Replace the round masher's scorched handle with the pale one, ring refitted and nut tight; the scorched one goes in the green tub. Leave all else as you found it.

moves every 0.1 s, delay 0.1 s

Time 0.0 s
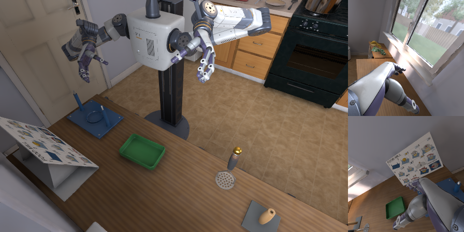C547 R410630447566543438425538447096t515488623i521606624m504606625r487607622l472604602e348651531 L509585383434549443436503577096t515512623i521394624m504394625r487393622l472396602e592586472

hold
R500497500 L500497500
R500490500e500490499 L500490500e500491500
R500482500e500482500 L500482500e500482500
R500478500e500478501 L500479500e500478500
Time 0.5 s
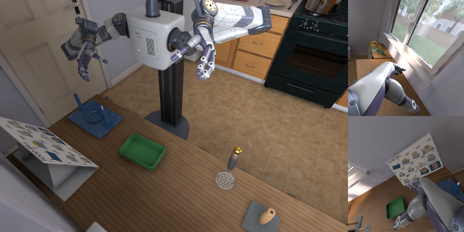C547 R410626447566543438425538447096t515488623i521606624m504606625r487607622l472604602e348647531 L509581383434549443436503577096t515512623i521394624m504394625r487393622l472396602e592582472

R500481501e500480502 L500481501e501479500
R500487500e500486502 L500487500e501486500
hold
hold
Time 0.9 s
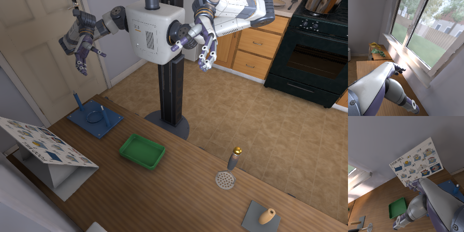C547 R410620447566543438425538447096t515488623i521606624m504606625r487607622l472604602e348641531 L509575383434549443436503577096t515512623i521394624m504394625r487393622l472396602e592576472

hold
hold
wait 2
R502500500500500499500
R506500501501499496500e500500499
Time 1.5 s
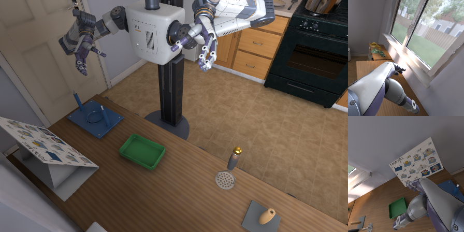C547 R410620447566543438425538447096t515488623i521606624m504606625r487607622l472604602e348641531 L509575383434549443436503577096t515512623i521394624m504394625r487393622l472396602e592576472

R511500501502498492500e499499500
R516500502502497488500e499498502
R521499504504496484500e499497501
R525498505506496481500e498497499
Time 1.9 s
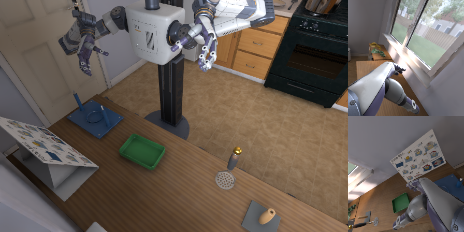C547 R416620447573535442433550445096t515488623i521606624m504606625r487607622l472604602e348640531 L509575383434549443436503577096t515512623i521394624m504394625r487393622l472396602e592576472

R528497507507496477500e499496500
R531496509510495474500e499496500
R533494512513495470500e498496501
R534491513517496467500e497495500
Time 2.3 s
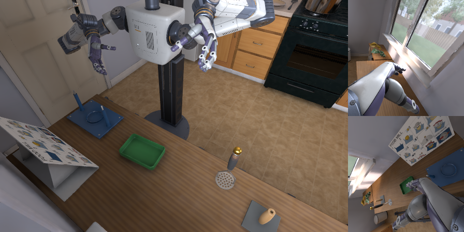C547 R430617451585513450459576450096t515488623i521606624m504606625r487607622l472604602e347639531 L509575383434549443436503577096t515512623i521394624m504394625r487393622l472396602e592576472

R534488515521496463500e499494500
R531485516525497461500e499495501
R528483516531498459500e498494501
R525481515535498458500e499493500
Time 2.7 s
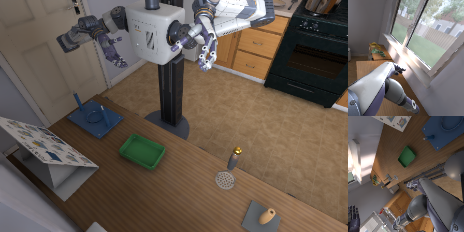C547 R444610457585480451511597479096t515488623i521606624m504606625r487607622l472604602e346636531 L509575383434549443436503577096t515512623i521394624m504394625r487393622l472396602e592576472

R521478512540498457500e498493500
R516477509544499457500e498494500
R511477504549500456500e498494500
R506478499553499455500e499494500
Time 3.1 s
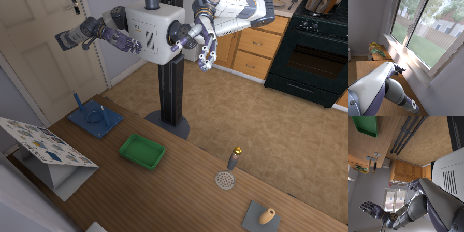C547 R452600461566465433568566532096t515488623i521606624m504606625r487607622l472604602e345633531 L509575383434549443436503577096t515512623i521394624m504394625r487393622l472396602e592576472

R500480493555499455500e498495501
R495477484553501456500
R491473476548503457500
R487474470544505457500
